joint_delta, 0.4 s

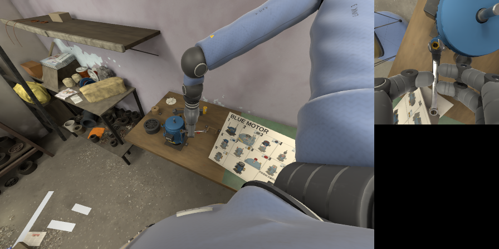R joints 120 41 -123 139 -65 5 -156, 516 -191 175, 1 1 -100, 93 -36 0, 3, tips 0 -15 159, 15 11 161, -15 11 160. Torso joints 748. Base. Head -20 49. Camera 129 -33 711, 62 -22 -76, -34 -94 0

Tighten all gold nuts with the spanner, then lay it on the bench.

R497502505503497500521497t500503498i500497498m500498499 B500500500 E500500
